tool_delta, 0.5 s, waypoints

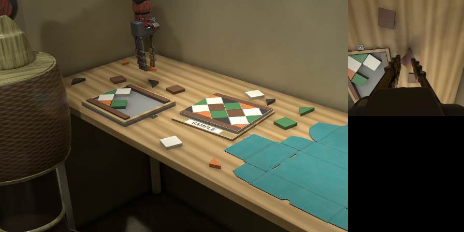R -134 615 1770, 2 100 3, 76 -3 64, 33. Base. Camera 709, -2 43 90, 100 5 0

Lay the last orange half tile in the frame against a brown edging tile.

R386410506503499497490 B500500500
